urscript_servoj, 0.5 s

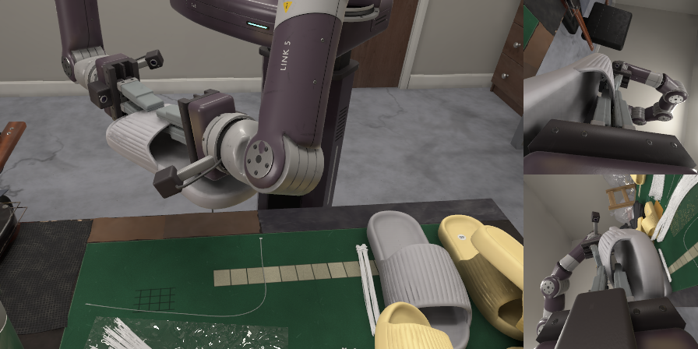R joints -11 51 37 88 -69 -89 94, 430 98 1017, 17 99 0, 0 0 -100, 16. L joints 23 50 37 59 -125 -97 -62, 447 158 1036, -17 -96 -22, -3 -22 98, 9. Torso joints 792. Camera 796 578 1349, -64 -48 -60, -62 78 4
servoj([-0.1959, 0.8870, 0.6535, 1.5272, -1.2089, -1.5450, 1.6327]) # right
rq_move(211) # right
servoj([0.4069, 0.8677, 0.6470, 1.0361, -2.1823, -1.6868, -1.0789]) # left
rq_move(231) # left
set_torso([0.792])

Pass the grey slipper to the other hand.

servoj([-0.2053, 1.0018, 0.6544, 1.4269, -1.1932, -1.7039, 1.6183]) # right
rq_move(255) # right
servoj([0.4055, 0.8685, 0.6508, 1.0385, -2.1789, -1.6809, -1.0824]) # left
rq_move(236) # left
